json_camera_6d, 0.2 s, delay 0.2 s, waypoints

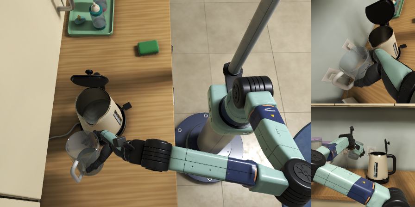R -204 154 855, -81 53 27, -29 -75 60, 82, tips 15 -2 125, 21 95 125, 4 95 125, -13 92 122, -28 93 108. Camera 1082, 0 -37 -93
{"arm": {"position": [-0.204, 0.154, 0.855], "rotation": [-0.518, -0.408, -0.752, -0.286, -0.745, 0.602], "gripper": 0.082, "thumb": [0.015, -0.002, 0.125], "index": [0.021, 0.095, 0.125], "middle": [0.004, 0.095, 0.125], "ring": [-0.013, 0.092, 0.122], "little": [-0.028, 0.093, 0.108]}}

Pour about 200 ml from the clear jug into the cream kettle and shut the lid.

{"arm": {"position": [-0.207, 0.244, 0.920], "rotation": [-0.436, -0.123, -0.891, -0.527, -0.768, 0.364], "gripper": 0.068, "thumb": [0.017, 0.030, 0.125], "index": [0.021, 0.079, 0.127], "middle": [0.004, 0.084, 0.125], "ring": [-0.013, 0.088, 0.122], "little": [-0.028, 0.093, 0.108]}}
